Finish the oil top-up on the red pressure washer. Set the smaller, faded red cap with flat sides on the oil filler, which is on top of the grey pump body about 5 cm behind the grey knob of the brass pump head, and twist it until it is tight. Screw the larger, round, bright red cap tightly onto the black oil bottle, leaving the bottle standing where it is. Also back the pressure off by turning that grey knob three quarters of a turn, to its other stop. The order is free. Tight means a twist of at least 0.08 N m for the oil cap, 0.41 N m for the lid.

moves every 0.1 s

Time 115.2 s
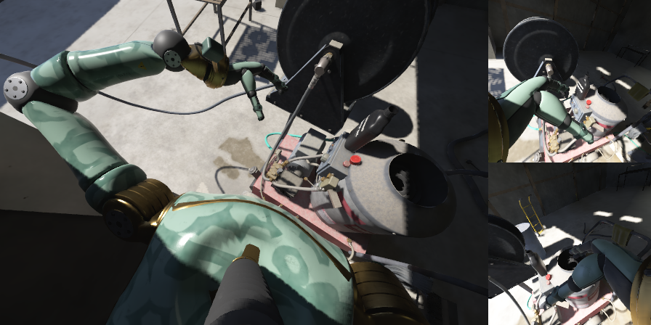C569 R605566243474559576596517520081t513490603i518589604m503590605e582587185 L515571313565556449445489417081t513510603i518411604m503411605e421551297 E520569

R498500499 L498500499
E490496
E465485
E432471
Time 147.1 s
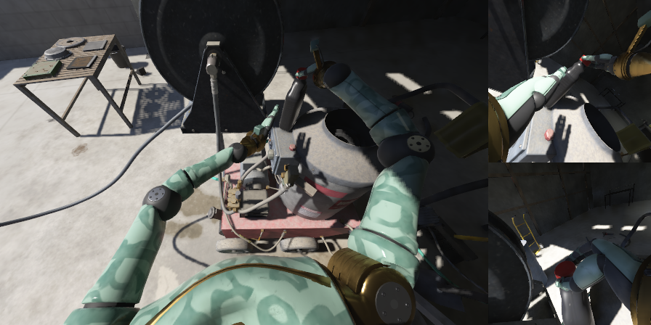C555 R549569392449550570580500560032t511516604i515561605m503562606e570557294 L536589349599506512512492401025t547413562i522379581m503371586e457581280 E486554

R499496494
hold
hold
R498498494 L497499496
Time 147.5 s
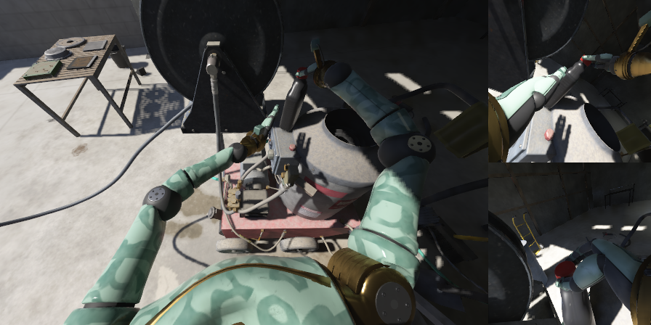C555 R549568392449550570580500560032t511516604i515561605m503562606e570557294 L536589349599506512512492401025t547413562i522379581m503371586e457581280 E486554

R496497492 L496499496
R494497488500499500500 L495499495
R492498485500498500500 L495499495
R491498484500498500500 L495499496
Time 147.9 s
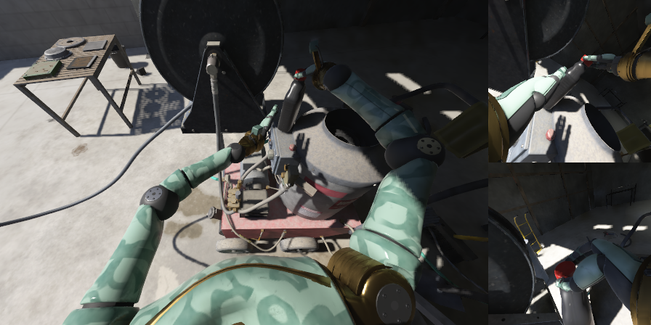C555 R547568388447550569579500561032t511516604i515561605m503562606e573556292 L534589349599506512512492401025t547413562i522379581m503371586e456581280 E486554

R492498483500498500500 L495499496
R492499482500497500500
R493500482500497500500
R494499482500498500500
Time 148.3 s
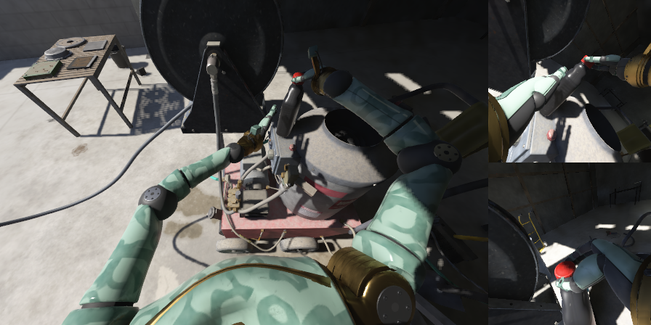C555 R544568382445550567577500564032t511516604i515561605m503562606e577556289 L534589349599506512512492401025t547413562i522379581m503371586e455581280 E486554

R494499482500498500500
R495500484500497500500
R497500487
R498500490
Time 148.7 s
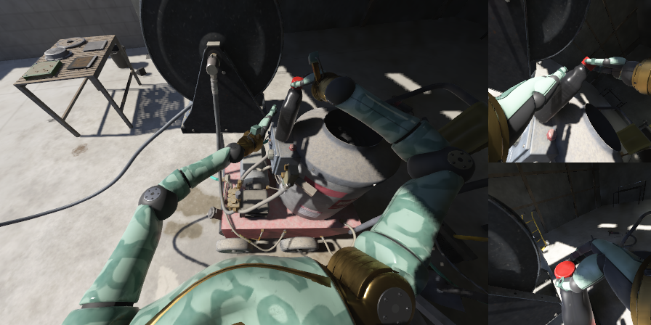C555 R543569377443550565575500566032t511516604i515561605m503562606e581557287 L534589349599506512512492401025t547413562i522379581m503371586e455581280 E486554

R498500492500499500500
R498501494
R499501496
R500501497
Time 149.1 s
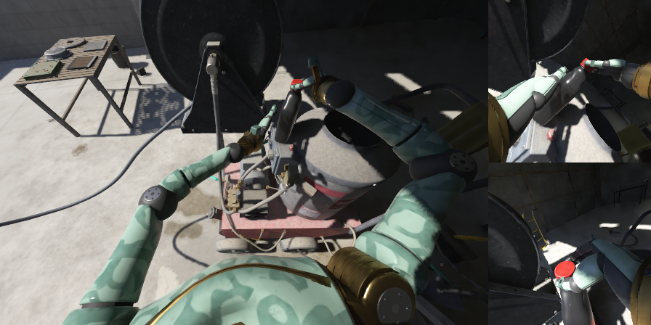C555 R542570376443550565575500566032t511516604i515561605m503562606e582558286 L534589349599506512512492401025t547413562i522379581m503371586e455581280 E486554

R500501497
R499501497
R499503497t504529490i501481494m501488496
R499503498t501510498i501493499m500496499
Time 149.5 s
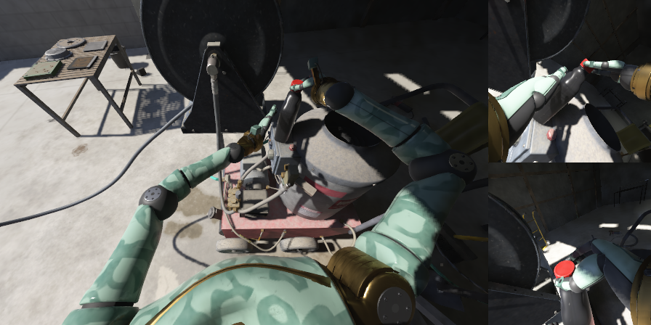C555 R543571376443550565575500566033t512516604i516561605m503562606e582558287 L534589350599506512512492401025t547413562i522379581m503371586e455582281 E486554

R499503498t499499500i499501500m500501500
Rt499498500i499502500m500502500
R499502499t499497500i499503500m500503500
R500500499t499497500i499504500m500504500
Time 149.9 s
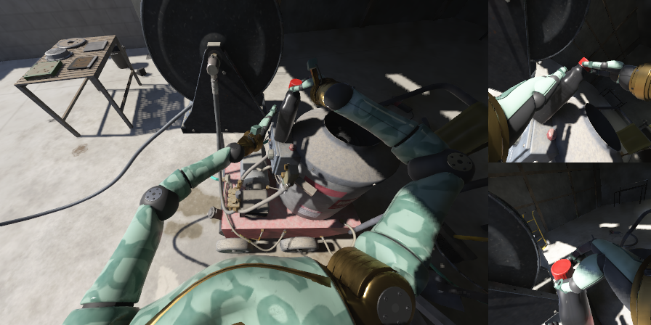C555 R542571377443550565575500566039t512513605i515565605m503565606e582558287 L534589350599506512512492401025t547413562i522379581m503371586e456582281 E486554

R499498498t500490500i501511500m500511500
R499497497t501485500i502517500m500516500
R499497497t501489500i502511500m501511500
Rm501505499
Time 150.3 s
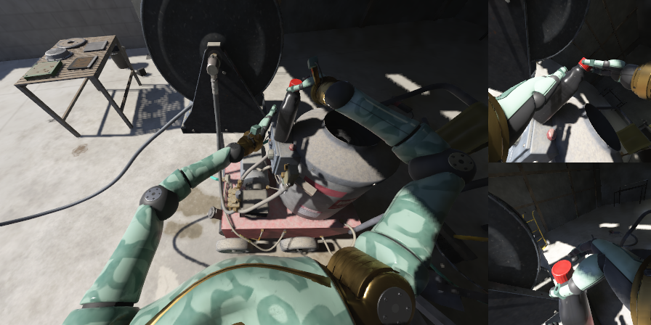C555 R543570377443550565575500566067t512500605i517579606m503579606e582558287 L534589350599506512512492401025t547413562i522379581m503371586e456582281 E486554

hold
Ri501500500
hold
R499499498
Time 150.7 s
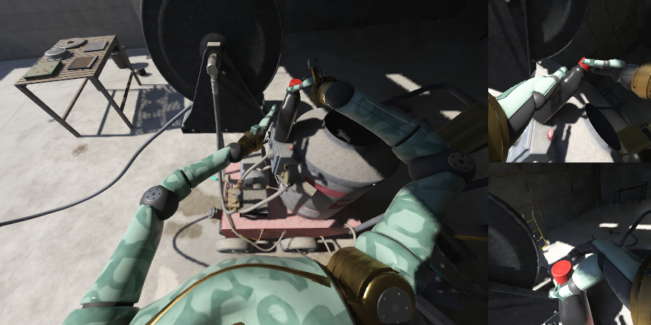C555 R543571377443550565575500566068t512499605i518579606m504579605e582558287 L534589350599506512512492401025t547413562i522379581m503371586e456582281 E486554

hold
hold
hold
L498499496
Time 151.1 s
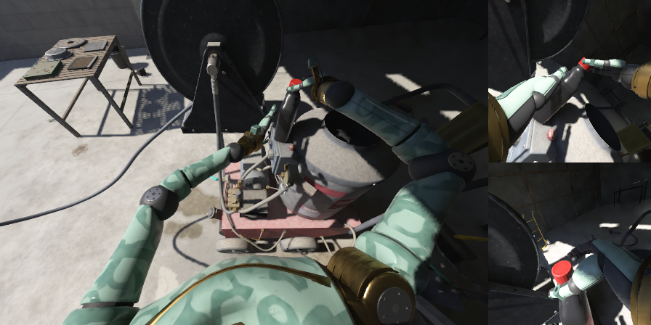C555 R543570377443550565575500566068t512499605i518579606m504579605e582558287 L534589350599506512512492401025t547413562i522379581m503371586e456582281 E486554

L497499495
hold
hold
R499500498500498500500i500501500m500499500
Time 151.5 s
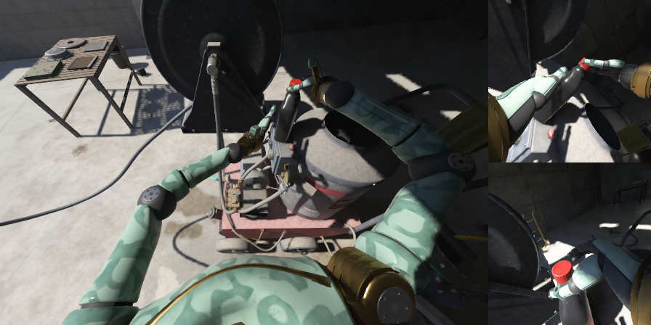C555 R543570377442550565575500567068t512499605i518579606m504579605e582558287 L533589349599506512512492401025t547413562i522379581m503371586e455582281 E486554

R498501501500488499500t500502500i499500500 L500499498
R498503503499477499500t501508501i500496500m500497500 L501499499
R499502503500472500500t500501500i500501500m500499500 L502500500
R501499502501473501500t500507500i500496500m500497500 L502500500
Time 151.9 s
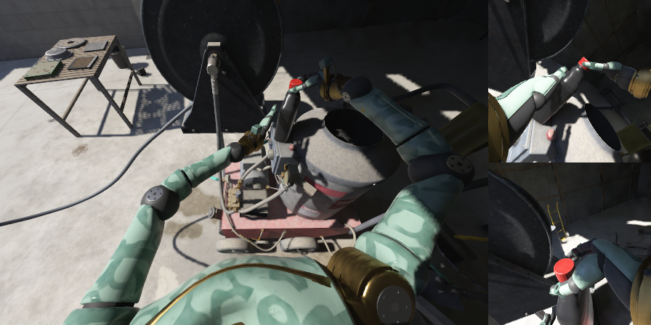C555 R542571378425551542549500587063t513503605i518579606m504577605e583560287 L534589350599506512512492401025t547413562i522379581m503371586e456581281 E486554

R501497502501475500500t500499499i500499499m500499500e487516517 L501499499
R498498499501479500500t500502499i500497499m500496500 L501499499
R496500497501488500500t500499500i500501500m500499500 L501500500
R497499496t500507500i500496500m500497500 L501499500
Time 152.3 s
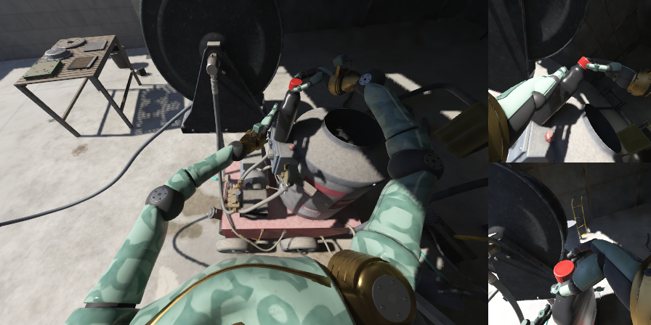C555 R542571378417550523527500596058t513505604i518576605m504574605e579564291 L535589351599506512512492401025t547413562i522379581m503371586e459581281 E486554

Rt500503500 L502499499
Rt500510500i500488500m500489500 L502499498
Rt500511500i500487500m500488500
Rt500511500i500488500m500488500 Lm500499499
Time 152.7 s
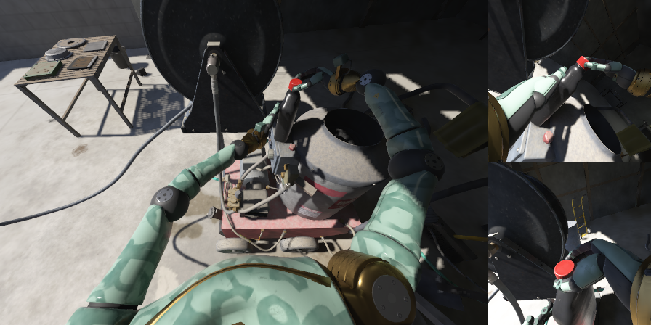C555 R542571378417550523527500596039t513514605i518565605m504566605e579564291 L537589352599506512512492401025t547413562i522379581m503371586e461581281 E486554

Rt500510500i500491500m500488500 Lm501500499
Rt500502499i500497499m500499499 Lm501500500
Rt501510497i500494498m500498498 L498499496
Rt501518495i500490497m500496497
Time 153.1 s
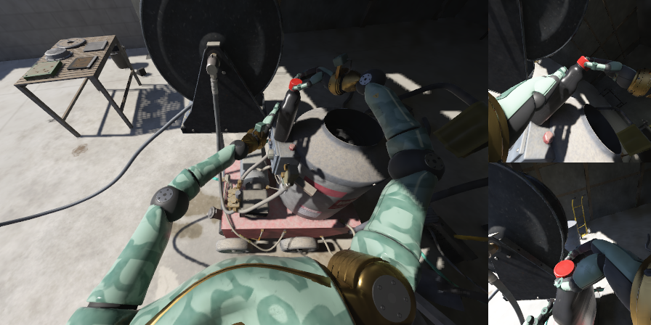C555 R542571378417550523527500596034t513516604i518563605m504563605e579564291 L537589352599506512512492401025t547413562i522379581m504370585e461581280 E486554

Rt501518496i499488498m500494499 Lm500501501
R498499496500502500500t501518496i499487497m500492498
R499500496500506500500t501517496
R499500495500512500500
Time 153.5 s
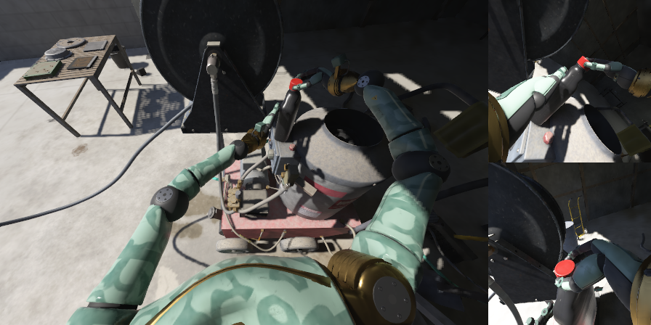C555 R542571378418550529533500594033t513517604i518562605m504563605e580564290 L537589352599506512512492401025t547413562i522379581m504371586e461581280 E486554

R498501494500519500500 L499499495
R496501494500523500500
R494501494499526500500 L498500495
R494502495499529500500e492494506
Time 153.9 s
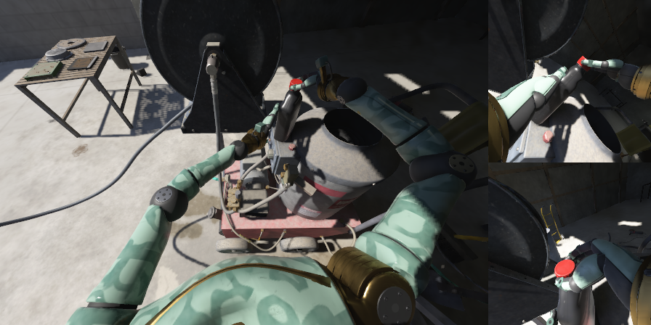C555 R541571378431551551560500580033t513517604i518562605m504563605e582559287 L536589352599506512512492401025t547413562i522379581m504371585e461581281 E486554

R495501496500530500500 L498500496
R495501497501530500500 L499500496
R495501497501529500500 L499500496
R495501496500529500500
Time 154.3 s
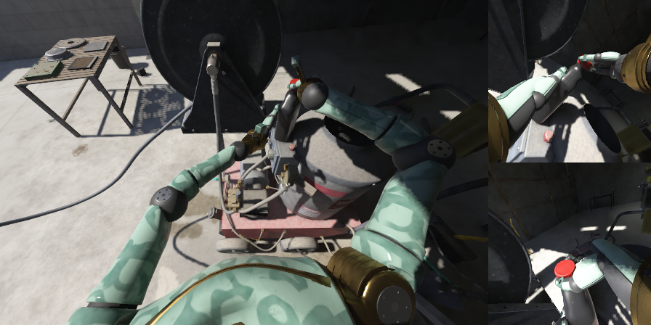C555 R541571378463549579591499542033t512517604i518562605m504563605e575556292 L537589351599506512512492401025t547413562i522379581m504371585e461582281 E486554

R495501496499530500500 L499499495
R495501497499530500500
R495501497500530500500 Lm499501501
R495501497500527500500
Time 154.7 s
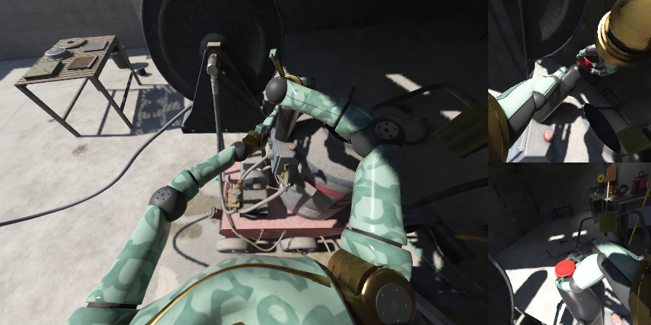C555 R541571378501549587600499500033t512517604i518562605m504563605e557552299 L537589351599506512512492401025t547413562i522379581m504371585e461582281 E486554

R496501497499516500500
R498501496499506500500
Rt503518496
Lm500501501
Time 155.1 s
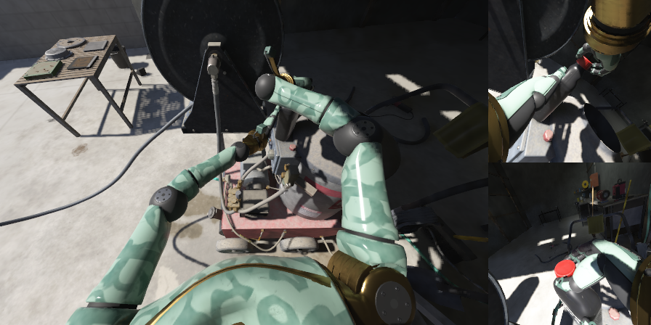C555 R541571377509549586600499490033t513517604i518562605m504563605e550553300 L537589351599506512513492401025t547413562i522379581m503371585e461582281 E486554

hold
hold
hold
R499501498500498501500 L498499498
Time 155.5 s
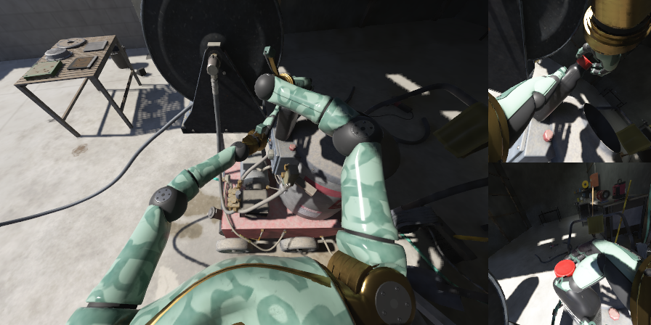C555 R541571378509549586600499490033t513517604i518562605m504563605e549553300 L537589351599506512512492401025t547413562i522379581m503371585e461582281 E486554

R500501498500496501500t502513497i499491498m500494499 L498499499m501501502
R500501497499496500500t500505500i500497500m500498500 L498499499m501500501
R499501497499497500500t500499500i500501500m500501500 L498500499
Rt500498500i500502500m500502500 Lm500500499
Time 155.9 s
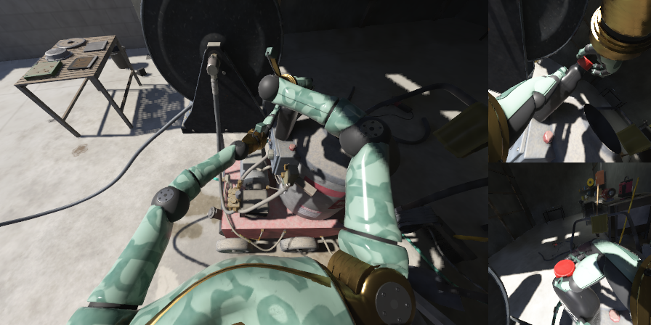C555 R541571378504550587600499495036t513515605i518564605m504565605e552553300 L537589352599506512512492401025t547413562i522379581m504371586e462582281 E486554

R499500498500499500500t500497500i500503500m500503500 L497499498m500499498
R499500498500499500500t500496500i500503500m500504500
R500499498500499500500t500488500i500512500m500511500 Lm500498498
R500499497i499513500 L499499496m500497496
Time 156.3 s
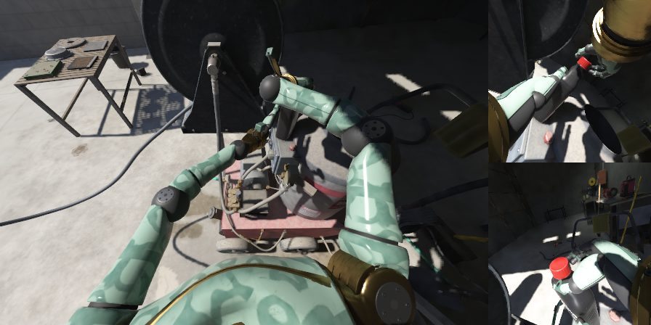C555 R541571378503550587600499497053t513508605i518573605m504572605e553552300 L537589352599506512512492401025t547413562i522379581m504372587e462581280 E486554

Ri499511500 Lm500498497
Ri500504500 Lm500498497
Ri500498500 Lm500498498
Lm500498498
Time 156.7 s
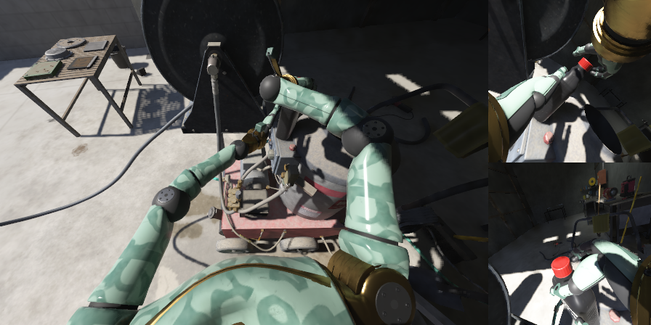C555 R541571377503550587600499497062t513503604i518578605m504577605e553552300 L537589352599506512512492401025t547413562i522379581m504371586e462581280 E486554

Ri500497500 Lm500498497
hold
hold
R500500498
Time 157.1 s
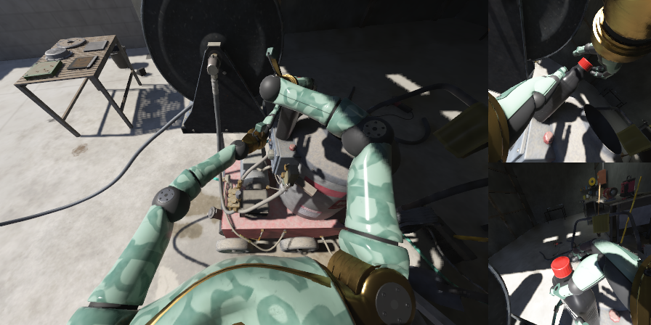C555 R541571377503550587600499497062t513502604i518576605m504577605e553552300 L537589352599506512512492401025t547413562i522379581m504372587e462581280 E486554

Lm500498498
hold
hold
R504500501500488501500 L499499496m500498498
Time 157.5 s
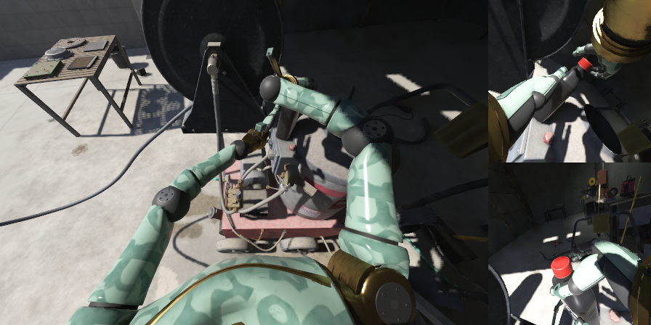C555 R541571378503550587600499497062t513502604i518576605m504577605e553552300 L537589352599506512512492401025t547413562i522379581m504370585e462581280 E486554

R508500505500476501500 L499499496501501500500
R511500505500472500500 L501499497
R510500505500472500500
R506500504500472500500e531515488
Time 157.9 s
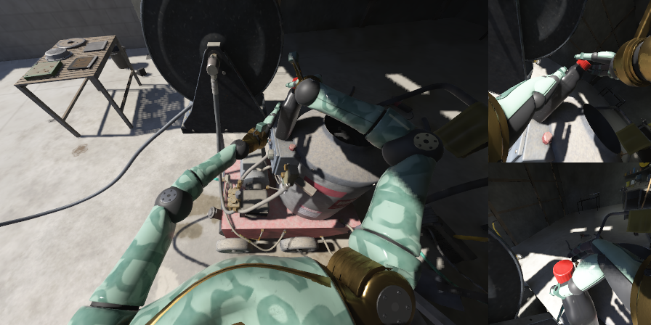C555 R544571381466550579592500540062t513502604i518576605m504577605e570554294 L537589352599506511511493401026t547413562i522379581m504370585e463582280 E486554

R502499501500472500500e526514488 L497499498
R501500500500472500500
R501500500500473500500 L499499497
R501499500500474500500
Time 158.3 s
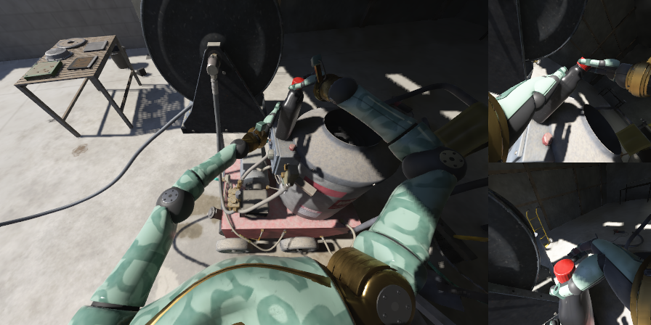C555 R544572381439551561571501570062t513502604i518576605m504577605e580559289 L537589353599506511511493401026t547413562i522379581m504370585e464582280 E486554

R501499500501474500500t500502500i500498500m500497500
R501499501501475500500t500504500m500499500 L499499497
R501498501501476500500t499502500m500498500
R498499499501481500500t499505500i500495500m500495500
